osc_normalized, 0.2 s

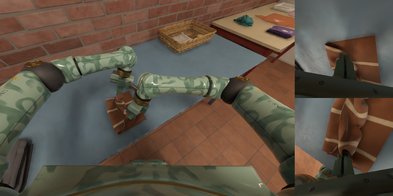R 358 79 52, -19 42 -89, 86 -37 -36, 3. L 494 162 51, -31 35 -88, -6 -93 -35, 3. Base. Head 0 56. Camera 163 0 498, 56 0 -83, 0 -100 0

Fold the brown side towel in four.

[0.047, -0.080, -0.041, 0.000, 0.000, 0.000, 1.00, 0.047, -0.079, -0.041, 0.000, 0.000, 0.000, 0.98, 0.000, 0.000, 0.000, 0.000, 0.000]
